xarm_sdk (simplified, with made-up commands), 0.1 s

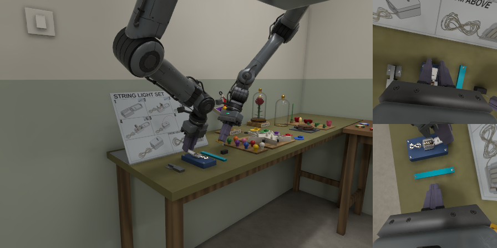R 348 -150 71, -1 50 -87, 100 1 0, 0. L 402 -4 46, 40 1 -92, 1 -100 0, 19. Base. Camera -300 580 321, 76 -62 -19, -63 -77 0
right.set_servo_cartesian([348.4, -150.5, 70.7, -179.8, -29.7, 90.3])
right.set_gripper_position(0)
left.set_servo_cartesian([401.9, -3.7, 46.4, -179.7, -23.7, 0.5])
left.set_gripper_position(168)
base.move(0.0, 0.0, 0.0)

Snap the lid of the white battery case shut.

right.set_servo_cartesian([349.3, -123.3, 76.7, -179.7, -29.8, 90.3])
right.set_gripper_position(15)
left.set_servo_cartesian([398.6, -5.3, 51.6, -179.8, -32.7, 0.5])
left.set_gripper_position(149)
base.move(0.0, 0.1, 0.0)
